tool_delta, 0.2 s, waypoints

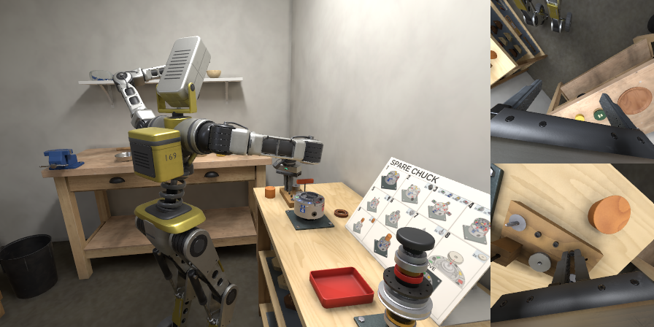R 196 468 1143, -1 100 0, -78 0 62, 10. L -319 98 1386, 0 100 0, -78 0 62, 110. Base. Camera 509, -1 28 96, 100 3 0

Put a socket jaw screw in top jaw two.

R500500500500500500490 B500500500
